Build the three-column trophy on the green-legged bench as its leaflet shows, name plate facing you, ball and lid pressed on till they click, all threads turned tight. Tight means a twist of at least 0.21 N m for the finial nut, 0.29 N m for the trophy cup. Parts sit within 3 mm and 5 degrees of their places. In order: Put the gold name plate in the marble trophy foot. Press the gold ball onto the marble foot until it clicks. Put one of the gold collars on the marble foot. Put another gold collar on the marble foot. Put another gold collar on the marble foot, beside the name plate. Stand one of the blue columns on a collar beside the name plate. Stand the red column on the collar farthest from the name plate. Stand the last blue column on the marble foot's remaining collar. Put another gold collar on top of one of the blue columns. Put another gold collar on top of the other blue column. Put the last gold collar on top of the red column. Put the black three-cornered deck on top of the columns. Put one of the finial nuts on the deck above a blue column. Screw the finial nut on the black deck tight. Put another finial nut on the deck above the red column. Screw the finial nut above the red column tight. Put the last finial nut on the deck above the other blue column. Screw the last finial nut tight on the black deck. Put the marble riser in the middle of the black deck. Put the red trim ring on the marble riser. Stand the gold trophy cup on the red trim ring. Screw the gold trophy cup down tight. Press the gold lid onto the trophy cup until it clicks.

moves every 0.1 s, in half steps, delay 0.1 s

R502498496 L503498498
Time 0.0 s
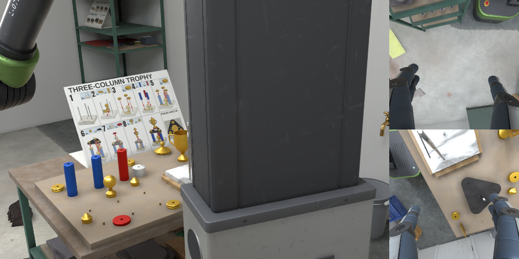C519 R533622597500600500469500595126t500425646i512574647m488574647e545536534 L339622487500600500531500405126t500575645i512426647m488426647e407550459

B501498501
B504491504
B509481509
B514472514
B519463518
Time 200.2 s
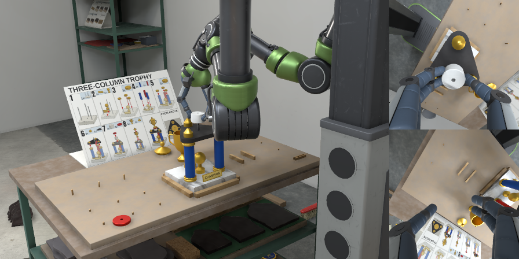C519 R523603640500600500482500402065t500458645i512541646m488540646e583577572 L496609582500600499410501543033t500525645i512476646m488475646e517582494

L502532499
hold
hold
R502498499
hold
hold
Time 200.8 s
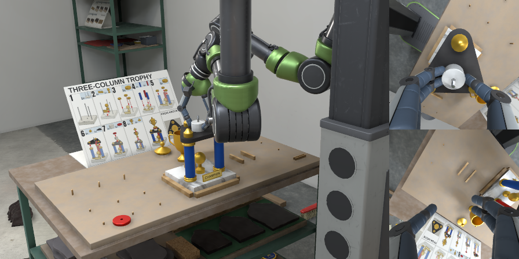C519 R523603640500600500482500402065t500458645i512541646m488540646e583577572 L496613582500600500410501543033t500525645i512476646m488475646e517582492

Lt500494499i500505499m500505499
Lt500501500i500501500m500501500
Lt500501500i500499500m500499500
Lt500502500i500497500m500497500
Lt500503500i500496500m500496500
Lt500507500i500491500m500493500
Lt500507500i500493500
hold
Lm500498500
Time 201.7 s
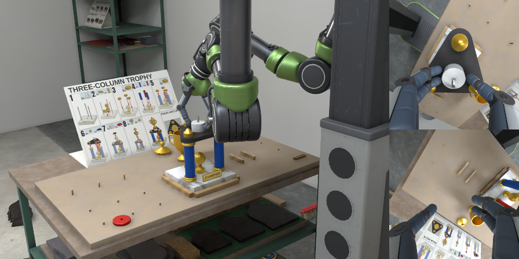C519 R523603640500600500482500402065t500458645i512541646m488540646e583577572 L496613582500600500410501543048t500533645i512468647m488468646e517582492

hold
L501488494m500499500
L499468491
L489460468500498500500
L473466435500496500500
L459488402500492500500
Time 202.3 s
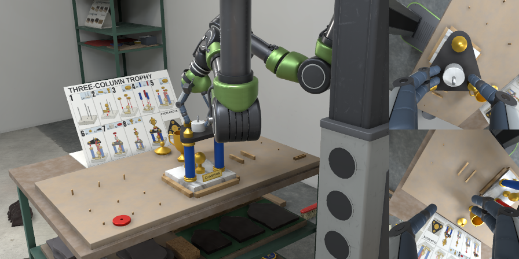C519 R523603640500600500482500402065t500458645i512541646m488540646e583577572 L496609581500600500410500543052t500535645i512466647m488466646e517582492

L445508382500492500500
L437530378500490500500
L430546383500490500500
L424562394500488500500
L419572405500488503500
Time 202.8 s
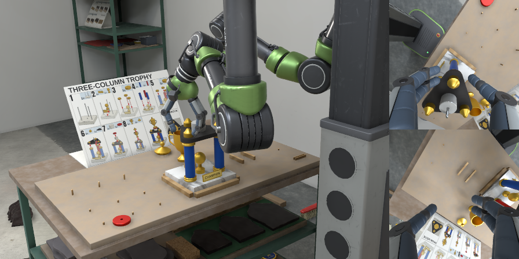C519 R523603640500600500482500402065t500458645i512541646m488540646e583577572 L485611561501600500407501538052t500535645i512466647m488466646e521581474

L415580413500486503500
L413582417500486503500
L412582418500486503500
L412582418501488502500
L412584418500488503500
